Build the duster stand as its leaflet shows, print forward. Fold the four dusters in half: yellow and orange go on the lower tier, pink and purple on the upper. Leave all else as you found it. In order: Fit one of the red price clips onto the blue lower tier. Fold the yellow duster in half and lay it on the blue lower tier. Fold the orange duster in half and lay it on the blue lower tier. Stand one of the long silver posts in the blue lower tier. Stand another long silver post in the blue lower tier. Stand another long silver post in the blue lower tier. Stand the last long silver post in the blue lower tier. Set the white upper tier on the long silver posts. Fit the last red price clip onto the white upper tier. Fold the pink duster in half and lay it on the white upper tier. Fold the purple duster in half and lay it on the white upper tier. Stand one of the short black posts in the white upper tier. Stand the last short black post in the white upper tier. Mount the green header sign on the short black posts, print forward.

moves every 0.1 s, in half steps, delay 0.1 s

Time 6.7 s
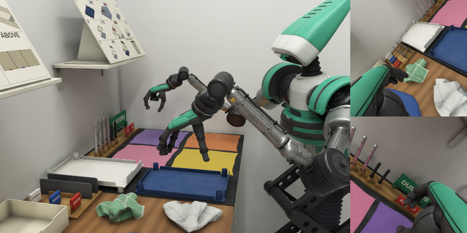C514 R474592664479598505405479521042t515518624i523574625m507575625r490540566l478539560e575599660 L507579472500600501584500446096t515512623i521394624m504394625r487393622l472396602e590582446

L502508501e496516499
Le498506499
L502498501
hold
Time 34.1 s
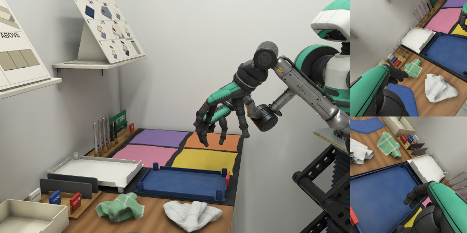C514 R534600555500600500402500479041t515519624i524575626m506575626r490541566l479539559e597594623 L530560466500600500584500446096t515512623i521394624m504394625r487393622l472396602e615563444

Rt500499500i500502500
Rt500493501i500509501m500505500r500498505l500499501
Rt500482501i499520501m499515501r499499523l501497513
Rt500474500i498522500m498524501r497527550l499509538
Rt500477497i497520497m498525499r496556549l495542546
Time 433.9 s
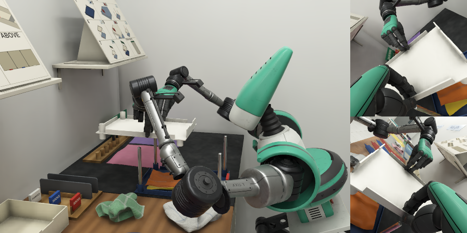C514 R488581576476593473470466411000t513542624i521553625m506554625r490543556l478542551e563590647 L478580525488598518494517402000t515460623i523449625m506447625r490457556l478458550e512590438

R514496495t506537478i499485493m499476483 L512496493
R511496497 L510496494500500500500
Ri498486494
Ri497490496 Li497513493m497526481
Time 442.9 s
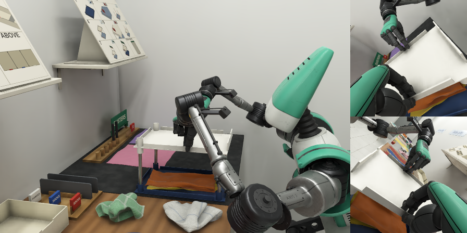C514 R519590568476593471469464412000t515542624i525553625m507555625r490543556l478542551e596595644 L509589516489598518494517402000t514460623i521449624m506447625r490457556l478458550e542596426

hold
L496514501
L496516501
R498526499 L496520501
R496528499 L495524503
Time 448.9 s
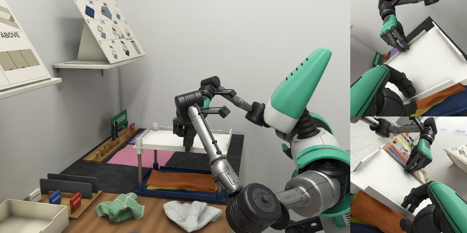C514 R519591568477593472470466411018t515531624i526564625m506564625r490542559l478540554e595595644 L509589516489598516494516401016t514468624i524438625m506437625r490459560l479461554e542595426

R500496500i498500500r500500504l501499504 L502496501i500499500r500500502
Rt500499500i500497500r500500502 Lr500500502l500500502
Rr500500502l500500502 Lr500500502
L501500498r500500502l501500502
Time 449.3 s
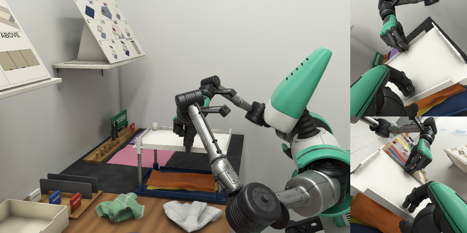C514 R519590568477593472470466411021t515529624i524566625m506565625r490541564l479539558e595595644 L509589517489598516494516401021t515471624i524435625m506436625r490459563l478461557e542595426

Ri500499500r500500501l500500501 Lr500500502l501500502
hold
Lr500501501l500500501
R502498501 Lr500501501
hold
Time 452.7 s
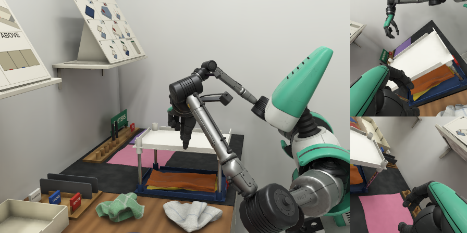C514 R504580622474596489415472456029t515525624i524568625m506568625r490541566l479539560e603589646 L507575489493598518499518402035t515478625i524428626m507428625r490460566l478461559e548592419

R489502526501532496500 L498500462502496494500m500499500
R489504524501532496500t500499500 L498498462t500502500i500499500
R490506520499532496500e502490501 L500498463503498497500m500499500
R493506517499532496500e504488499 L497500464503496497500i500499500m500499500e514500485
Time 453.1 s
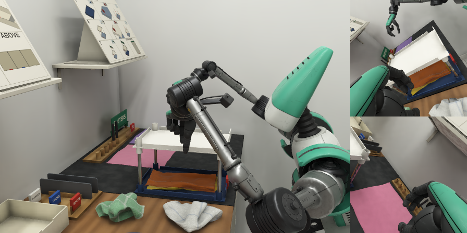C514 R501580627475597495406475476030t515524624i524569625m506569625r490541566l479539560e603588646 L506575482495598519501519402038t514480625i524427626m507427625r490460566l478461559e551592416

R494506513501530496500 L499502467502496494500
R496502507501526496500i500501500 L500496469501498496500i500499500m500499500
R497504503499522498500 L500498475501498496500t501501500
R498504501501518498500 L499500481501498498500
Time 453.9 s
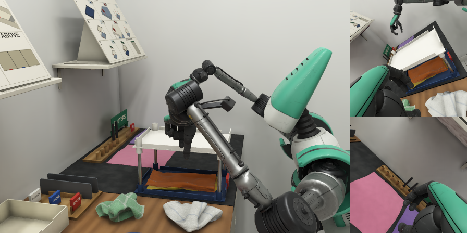C514 R500582630479598501402479504031t515524624i524570625m506569625r490541566l479539560e603586645 L506575472498598521506521402041t515481625i524426626m507425625r490460566l478461559e555593412

L500498500
hold
B500499501
B503492508
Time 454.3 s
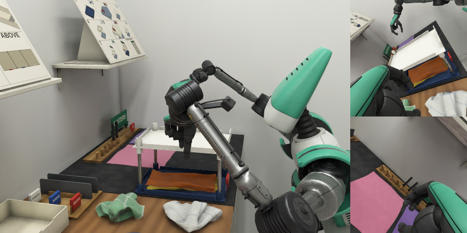C514 R500582630479598501402479505031t515524624i524570625m506569625r490541566l479539560e603586645 L506575472498598521506521402041t515481625i524426626m507425625r490460566l478461559e555593412

B507479521
B513464536
B517452547
B520445554
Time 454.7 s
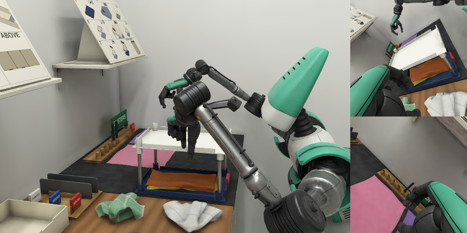C514 R491582629479598500402479498031t515524624i524570625m506569625r490541566l479539560e595586651 L509575472497598521513521403041t515481625i524426626m507425625r490460566l478461559e560593415

B521444557
R501498498 B520448554
B516456545
B511468533
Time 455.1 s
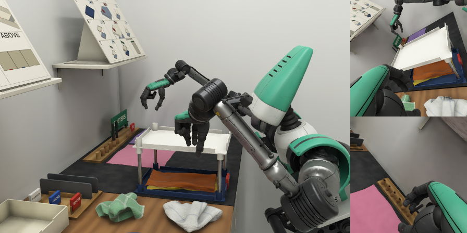C514 R471583629479598496404479483031t515524624i524570625m506569625r490541566l479539560e570586665 L513575476494598520528521406041t515481625i524426626m507425625r490460566l478461559e573593427

B506483518
hold
hold
hold
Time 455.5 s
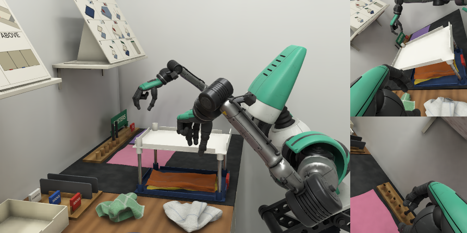C514 R465582627480598495405479478031t515524624i524570625m506569625r490541566l479539560e560586670 L514575477493598519532521408041t515481625i524426626m507425625r490460566l478461559e578593433

hold
hold
hold
hold
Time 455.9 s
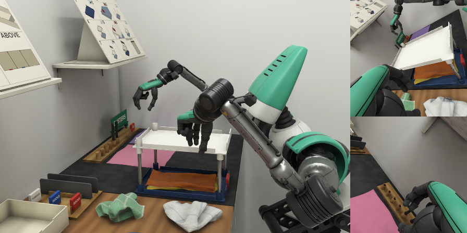C514 R465583627480598495405479478031t515524624i524570625m506569625r490541566l479539560e560586670 L514575477493598519532521408041t515481625i524426626m507425625r490460566l478461559e578593432

R502498501
R501500511500502500500
R500500523500504500500
R500500539500506500500
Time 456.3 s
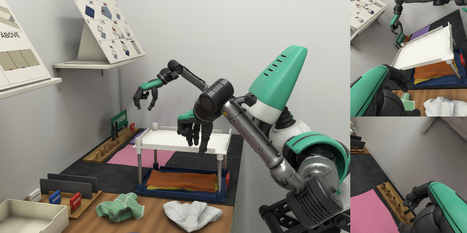C514 R465583628480598495405479479031t515524624i524570625m506569625r490541566l479539560e560586670 L514575477493598520532521408041t515481625i524426626m507425625r490460566l478461559e578593432

R499500549500508500500
R498504564500510500500
R495508573500512500500
R492512583500516500500
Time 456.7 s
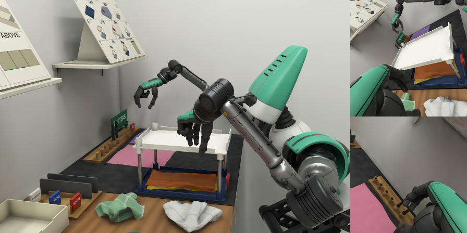C514 R465583640479598497403479485031t515524624i524570625m506569625r490541566l479539560e563587672 L514575477493598520532521408041t515481625i524426626m507425625r490460566l478461559e578593432

R491516589500518500500
R488522590500518500500
R485524589500518500500e512506507
R482528584500518500500e509504505
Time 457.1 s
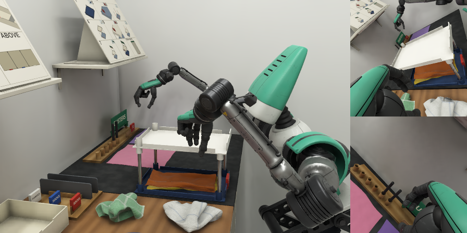C514 R462587658479598499402479497031t515524624i524570625m506569625r490541566l479539560e566589674 L514575477493598520532521408041t515481625i524426626m507425625r490460566l478461559e578593432

R481530580502518501500e503502503
R477534577502518501500
R475536572500518500500
R474536568500518500500
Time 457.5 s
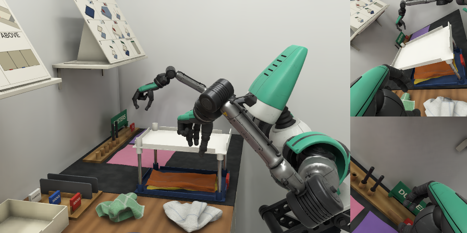C514 R458594674480598502403479509031t515524624i524570625m506569625r490541566l479539560e566590674 L514575477493598520532521408041t515481625i524426626m507425625r490460566l478461559e578593432

R472538565501518502500
R470540558501516502500
R469542556502512501500
R469544548500508500500
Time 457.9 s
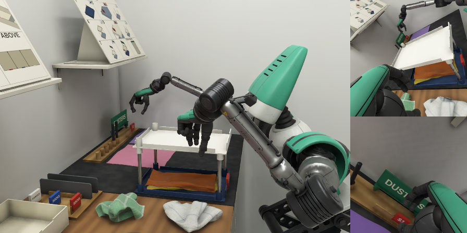C514 R452602688480598504404479521031t515524624i524570625m506569625r490541566l479539560e563592673 L514575477493598519532521408041t515481625i524426626m507425625r490460566l478461559e578593432

R469544539
R471540530
R477534523
R483526516
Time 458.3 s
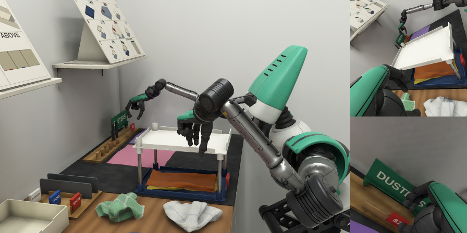C514 R445611695480598504405480523031t515524624i524570625m506569625r490541566l479539560e557593669 L514575477493598519532521408041t515481625i524426626m507425625r490460566l478461559e578593432

R489520511
R494510507
hold
hold
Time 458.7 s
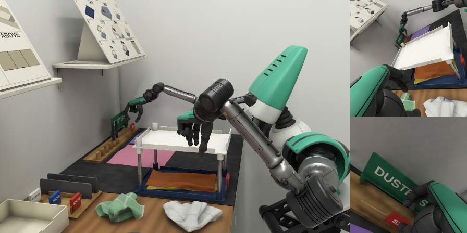C514 R443615697480598505405479523031t515524624i524570625m506569625r490541566l479539560e554594666 L514575477493598520532521408041t515481625i524426626m507425625r490460566l478461559e578593432

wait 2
R500502500500498500500
R500504500
R498506501501498498500i500499500
R499510502501498498500i499500500
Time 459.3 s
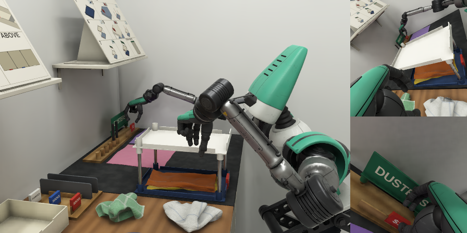C514 R443616698480598505405479522031t515524624i524570625m506569625r490541566l479539560e554594666 L514575477493598520532521408041t515481625i524426626m507425625r490460566l478461559e578593432

R499512502499498498500t501505500i499498500m500498500
R499516502499496498500t500501500i500499500m500499500
R498516501t501505499i500498499m500498499
R498516501501496498500t500499500i500501500m500501500
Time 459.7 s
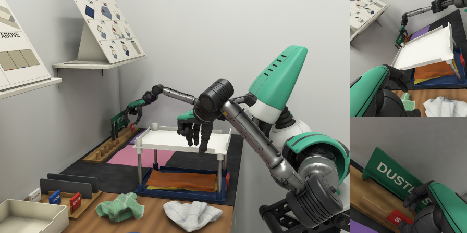C514 R443619698482598504404481520027t515526624i524569625m506568625r490541566l479539560e552594665 L514575477493598519532521408041t515481625i524426626m507425625r490460566l478461559e578593432

R499516502501496496500i500500501m500500501
R499516502499496496500i500500501m500500501
R499514502t500503500i500499500m500498500
R499512502498498499500t500499501m500500499
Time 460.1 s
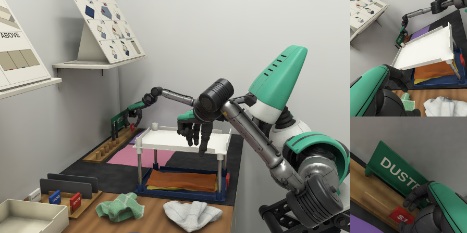C514 R443622698484599503403484518027t515526624i523568626m506568626r490541566l479539560e551595664 L514575477493598519532521408041t515481625i524426626m507425625r490460566l478461559e578593432

R499508502500498500500t500499500
R500504500501498498500m500501500
R500502500
hold
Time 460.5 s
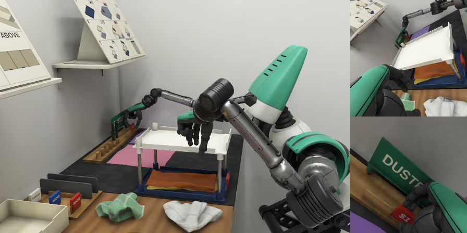C514 R443624699485599503403484517027t515526624i523568625m506568625r490541566l479539560e550595663 L514575477493598519532521408041t515481625i524426626m507425625r490460566l478461559e578593432

hold
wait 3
R500496500
hold
hold
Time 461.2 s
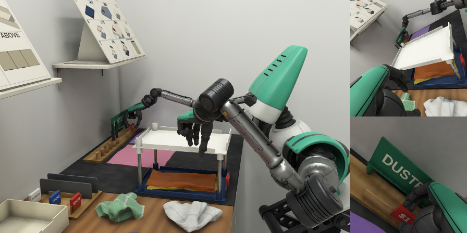C514 R442624699485599503403485517028t515526624i523568625m506568625r490541566l479539560e549595662 L514575477493598519532521408041t515481625i524426626m507425625r490460566l478461559e578593432

hold
Rt500502500i500498500m500498500
Rt500504500i500495500m500496500
Rt500504500m500496500
Rt500504500i500495500m500495500
Rt500503500i500495500m500495500
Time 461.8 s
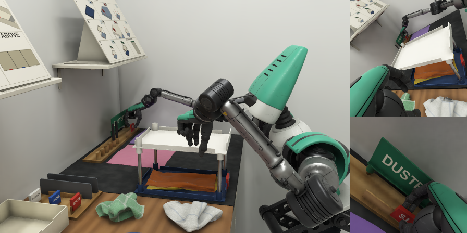C514 R442624699485599503403485517021t515529624i523564625m506565625r490541566l479539560e549595662 L514575477493598520532521408041t515481625i524426626m507425625r490460566l478461559e578593432

Rt500503500i500495500m500495500
Rt500503500i500495500m500495500
Rt500504500i500495500m500495500
Rt500504500i500495500m500495500
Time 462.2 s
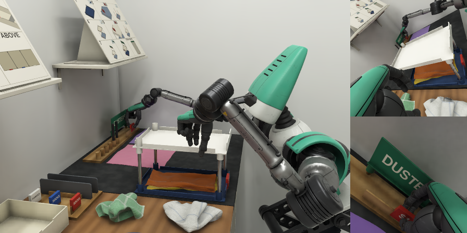C514 R442624699485599503403485517011t515533624i524558625m506559625r490541566l479539560e549595662 L514575477493598520532521408041t515481625i524426626m507425625r490460566l478461559e578593432

Rt500504500i500494500m500495500
Rt500501500i500498500m500499500
Rt500507498i499496498m500498498l500500499
Rt501514495i498493497m500495497r500500497l501500497
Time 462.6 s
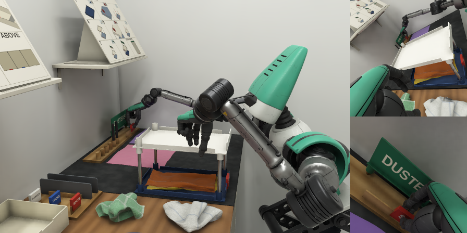C514 R442624699485599503403484517006t515534625i524555627m506555626r490541566l479539560e549595662 L514575477493598520532521408041t515481625i524426626m507425625r490460566l478461559e578593432

Rt502518493i498491496m499493496
Rr500500497l501501497
Ri498490496m499492496r500500497l501501497
hold
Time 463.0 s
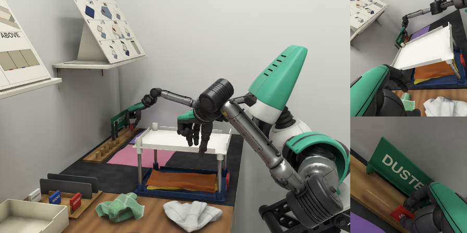C514 R442624699485599503403485517004t515536624i524555626m506555625r490541562l479539556e549595662 L514575477493598520532521408041t515481625i524426626m507425625r490460566l478461559e578593432

Rr500500497l500500498
hold
Rr500501497l500500498
hold
hold
Rm500493497r499501498l500501499
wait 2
R502496499i497490496r500501499l500501499
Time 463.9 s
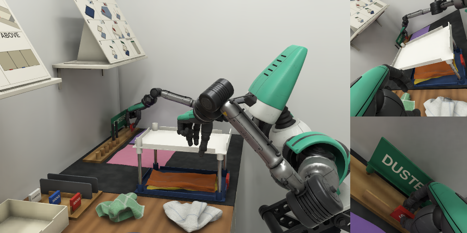C514 R442624699485599503403485517004t515536624i524555626m507554625r490542556l479541552e549595662 L514575477493598519532521408041t515481625i524426626m507425625r490460566l478461559e578593432

R502492499
R502488501
R500486500
R500482500
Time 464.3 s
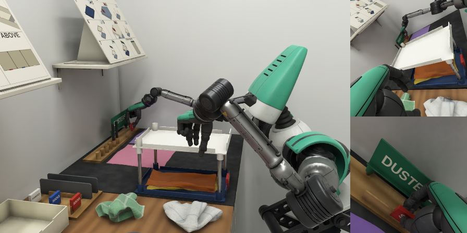C514 R442623699485599503403484517004t516536624i523555626m507554625r490543556l478542551e549595662 L514575477493598519532521408041t515481625i524426626m507425625r490460566l478461559e578593432

R502480501
R502476501
R500478500
R500480500
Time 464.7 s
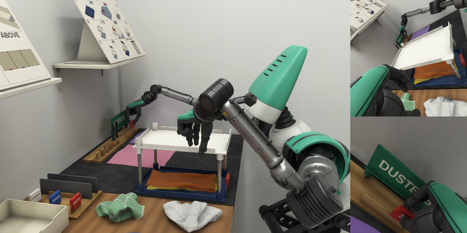C514 R443619699485599503403485517004t515536624i523555626m507554625r490543556l478542551e548593661 L514575477493598519532521408041t515481625i524426626m507425625r490460566l478461559e578593432

R501484498
R502488501
R500490500
hold
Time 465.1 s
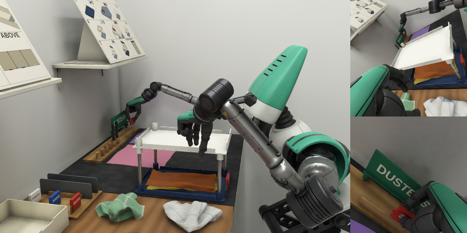C514 R443616699485599503403485517004t515536624i523555626m507554625r490543556l478542551e547591659 L514575477493598519532521408041t515481625i524426626m507425625r490460566l478461559e578593432

hold
hold
R506496493t502520493i498488496m499491496
R512492485t503530486i496483492m498486492r500500501l500500501e532506533
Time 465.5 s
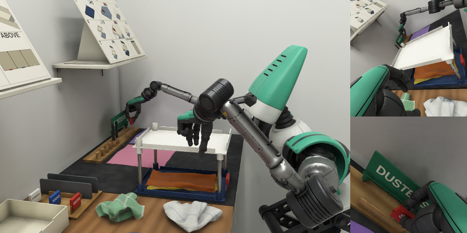C514 R442615699485599503403485517004t515536624i523555626m507554625r490543556l478542551e546590659 L514575477493598520532521408041t515481625i524426626m507425625r490460566l478461559e578593432

R519488476t504533484i496482491m498484491
R523484467i497481491
R528482456t505533484i501480491m501487493r500501499l501500500
R533480447
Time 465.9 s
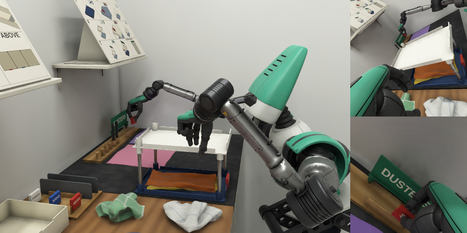C514 R446613694484599503403484517003t515536624i520555625m505553624r490543557l478542551e554592666 L514575477493598520532521408041t515481625i524426626m507425625r490460566l478461559e578593432

R538480436i497482492
R540482428
R540488422t504533484i500480491
R538492421t502533484i502478490
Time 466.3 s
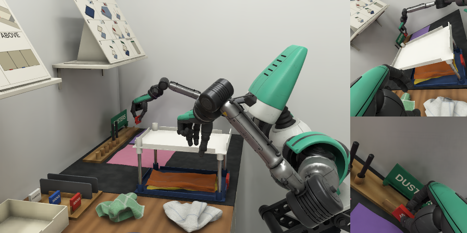C514 R453609681484599503403484517002t516537624i516555626m505552624r490543556l478542551e564593673 L514575477493598520532521408041t515481625i524426626m507425625r490460566l478461559e578593432

R536494419
R534494418i499479490
R533496416i496484492m500486492
R532496418500500500500e511494505
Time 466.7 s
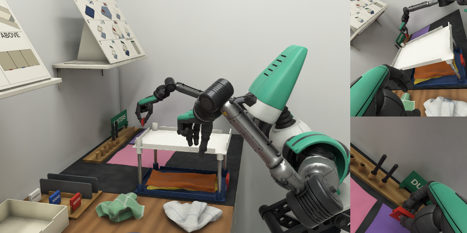C514 R461608665484599503403484517003t515536624i524553625m505554625r490543556l478542551e569595676 L514575477493598520532521408041t515481625i524426626m507425625r490460566l478461559e578593432

R531498415
R528496417
R525498422
R520498431
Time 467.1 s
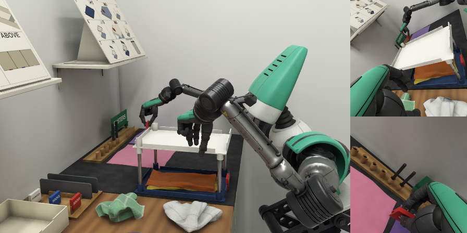C514 R467607647484599503403484517003t515536624i525553625m506554625r490543556l478542551e571594677 L514575477493598519532521408041t515481625i524426626m507425625r490460566l478461559e578593432

R518498441
R513498452
R510498463
R507500473
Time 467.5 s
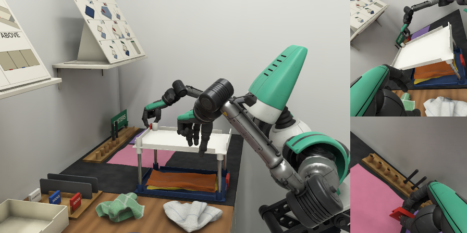C514 R471607635484599503403484517003t515536624i525553625m506554625r490543556l478542551e568593676 L514575477493598519532521408041t515481625i524426626m507425625r490460566l478461559e578593432

R504500486
hold
hold
hold
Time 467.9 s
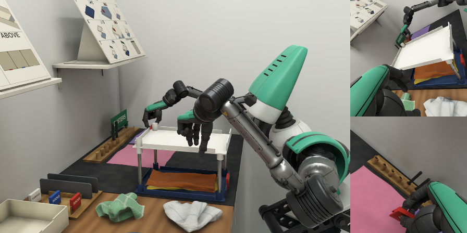C514 R472607631484599503403484516003t515536624i525553625m506554625r490543556l478542551e567593675 L514575477493598520532521408041t515481625i524426626m507425625r490460566l478461559e578593432

R502494501 L502496501
R502484501e502490499 L504486501e495496505
R504470499499500502500e503482497 L506472502499500502500e492486506
R504456499e503472495 L506460500e495472509
R504454501e502468492 L504454499e497464512
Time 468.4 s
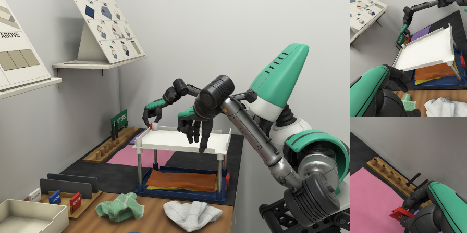C514 R472604631484599502403484516003t515536624i525553625m506554625r490543556l478542551e567591675 L515572477492598520532521408041t515481625i524426626m507425625r490460566l478461559e577592433

R502440501e503456490 L502442501e498452514
R502444501e501458490 L502444501499500502500e496452515
R502450501501500502500t504534483i495485493m499484491e505458491 L502450501e499454512
R498456499e506458491 L500456500e503454511
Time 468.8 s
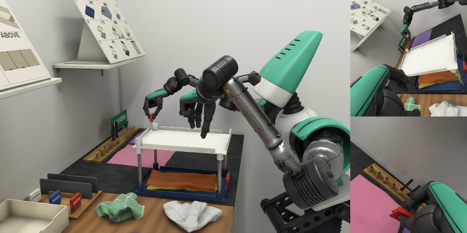C514 R473592631484599502403483517003t515536624i525553625m506554625r490543556l478542551e567583673 L516561477491598519532521408041t515481625i524426626m507425625r490460566l478461559e576583436

R500454500e506456491 L500456500e503452511
R501452498i498482492e505454491 L500454500e503450511
R500456500e505456491 L500458500e506454510
R500460500e505460491 L500460500e504454509
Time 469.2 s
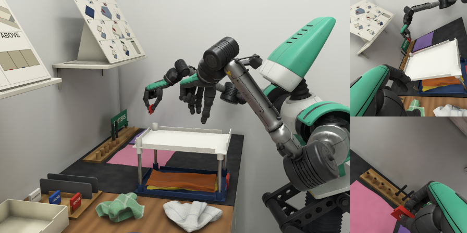C514 R472582631483598503403482516003t515536624i522554626m504553625r490543556l478542551e568574671 L516551477491598520531521408041t515481625i524426626m507425625r490460566l478461559e577573438

R500462500t502534483i493485493e505460491 L500458500e504456509
R500462500e505462491 L500460500e504458509
R500460500e503462490 L500460500e503458511
R500458500t505534484i498482492e503460488 L500458500e503454511
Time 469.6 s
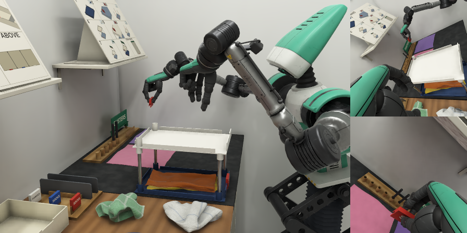C514 R472574631483598503403483516003t513536624i522554626m503553625r490543556l478542551e569566669 L515543477491598519532521408041t515481625i524426626m507425625r490460566l478461559e577564440

R500456500e503460488 L498456499e501452513
R500458500e503460488 L498458499501500498500e501454513
R500460500501500498500t504533484i500480491e501462488 L498460499e501456513
R498460499e499464487 L498460501e501456513
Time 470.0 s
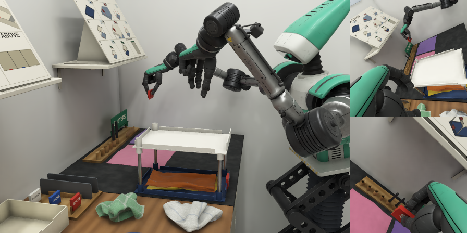C514 R472565631483598503403483516003t515537624i519555626m503553625r490543556l478542551e570558667 L515534477492598520532521408041t515481625i524426626m507425625r490460566l478461559e578554443

R498460499e501466488 L498460501e501458513
R500462500e501468488 L498462499e498460514
R500468500t502533484e501472488 L500466500e501462513
R500476500e501478488 L499476502e501470511
